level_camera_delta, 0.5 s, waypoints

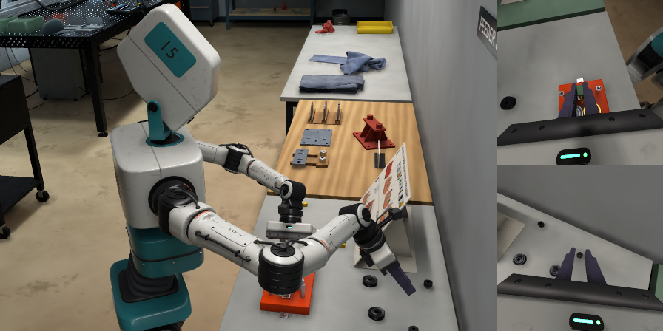R 375 899 1164, 57 82 5, 10 0 -100, 25. L 74 976 1294, -12 79 -60, -98 1 20, 15. Base. Camera 1059, -1 43 90, 100 3 0

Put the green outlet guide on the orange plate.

R500499501500500500500 L500510501500500500485
